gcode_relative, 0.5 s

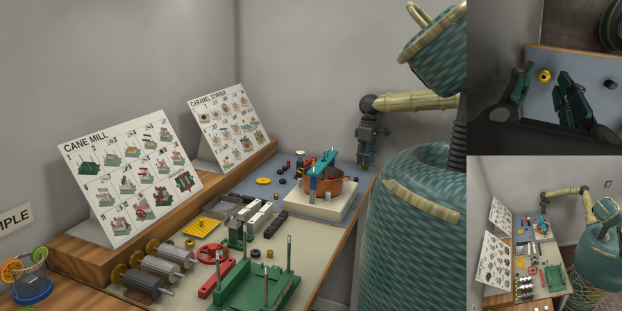R 693 -577 45, -1 0 -100, -31 95 1, 43. Base. Camera -284 712 632, 79 -51 -34, -55 -83 -3

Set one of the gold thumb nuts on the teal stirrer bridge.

G91 G1 X0.6 Y-0.3 Z-21.1
